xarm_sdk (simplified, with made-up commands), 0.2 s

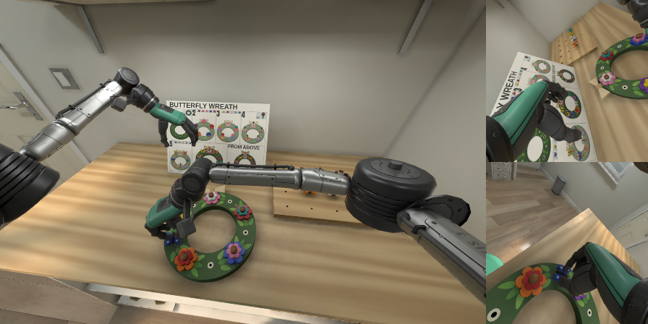R 348 207 59, 0 0 -100, -19 98 0, 3, tips 15 32 123, 16 58 124, 6 44 74, -10 40 66, -21 39 60. L 617 249 179, 1 0 -100, -14 99 0, 78, tips 15 0 124, 21 -93 125, 4 -93 125, -12 -93 122, -27 -91 108. Base. Head 3 32. Camera 144 2 482, 78 4 -63, 5 -100 -1
right.set_servo_cartesian([348.2, 206.6, 58.7, 179.8, -0.2, -169.2])
right.set_gripper_position(29)
right.move_thumb(14.8, 32.3, 123.2)
right.move_index(16.1, 57.5, 123.6)
right.move_middle(6.5, 43.6, 74.4)
right.move_ring(-9.6, 40.2, 66.4)
right.move_little(-21.2, 39.1, 59.7)
left.set_servo_cartesian([617.4, 249.0, 179.3, 179.9, 0.4, -171.8])
left.set_gripper_position(688)
left.move_thumb(15.2, -0.2, 124.3)
left.move_index(20.8, -93.2, 125.4)
left.move_middle(3.6, -92.8, 125.3)
left.move_ring(-12.4, -93.2, 121.9)
left.move_little(-26.7, -91.3, 108.3)
base.move(0.0, 0.0, 0.0)
head.move(2.9, 31.5)

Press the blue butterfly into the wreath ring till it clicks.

right.set_servo_cartesian([348.3, 205.6, 52.4, 180.1, -0.6, -169.1])
right.set_gripper_position(134)
right.move_thumb(15.1, 26.8, 125.0)
right.move_index(14.1, 70.5, 126.6)
right.move_middle(6.4, 43.6, 75.0)
right.move_ring(-9.7, 40.4, 66.5)
right.move_little(-21.0, 38.9, 60.2)
left.set_servo_cartesian([619.9, 251.1, 177.5, 180.0, 0.3, -171.8])
left.set_gripper_position(690)
left.move_thumb(15.2, 0.2, 124.4)
left.move_index(20.7, -93.2, 125.0)
left.move_middle(3.7, -92.8, 125.2)
left.move_ring(-12.4, -93.4, 121.9)
left.move_little(-27.4, -94.7, 106.6)
base.move(0.0, 0.2, 0.0)
